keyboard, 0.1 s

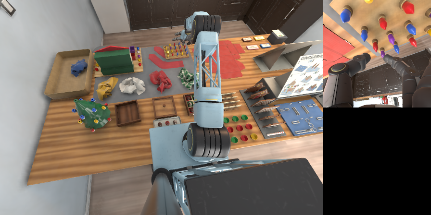R 243 788 1111, 8 88 46, -90 -13 41, 31, tips 0 -29 176, 30 125 157, 0 26 178, -30 123 159. Base. Camera 1655, 0 90 43, 100 0 0

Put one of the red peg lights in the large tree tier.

> f11 w1 x4 thumb 0 3 0 middle 0 -4 0
